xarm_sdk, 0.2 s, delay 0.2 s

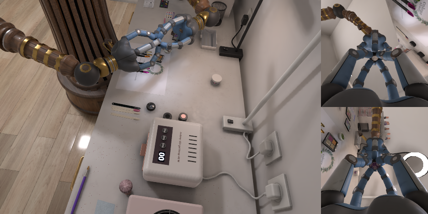R 635 38 910, 1 100 0, 70 -1 71, 26, tips 0 -24 178, 23 -4 177, 4 22 177, -21 3 176. L 634 67 910, 1 -100 0, -2 0 -100, 22, tips 0 21 178, 21 0 177, -1 -20 178, -21 1 178. Camera 1131 -360 1442, -40 38 -84, 61 79 7
right.set_servo_cartesian([635.2, 38.3, 909.5, 89.8, -44.8, 179.5])
right.set_gripper_position(115)
right.move_thumb(0.0, -23.8, 177.9)
right.move_index(23.1, -4.1, 177.0)
right.move_middle(3.6, 22.2, 177.2)
right.move_ring(-20.6, 3.1, 175.9)
left.set_servo_cartesian([633.9, 67.5, 910.2, -90.3, -1.2, -179.6])
left.set_gripper_position(94)
left.move_thumb(0.0, 20.9, 177.8)
left.move_index(20.5, 0.3, 177.3)
left.move_middle(-0.6, -20.3, 177.9)
left.move_ring(-21.3, 0.6, 177.9)

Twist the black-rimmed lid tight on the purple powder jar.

right.set_servo_cartesian([632.1, 57.3, 909.2, 89.6, -44.8, 180.0])
right.set_gripper_position(50)
right.move_thumb(0.0, 5.1, 159.1)
right.move_index(-17.1, -0.4, 148.6)
right.move_middle(-0.5, -17.8, 148.2)
right.move_ring(15.7, -0.4, 149.1)
left.set_servo_cartesian([630.3, 47.1, 909.2, -90.3, -1.1, -180.2])
left.set_gripper_position(30)
left.move_thumb(0.0, 17.9, 176.8)
left.move_index(15.3, 0.3, 175.6)
left.move_middle(-0.2, -14.5, 175.9)
left.move_ring(-15.3, 0.0, 175.7)
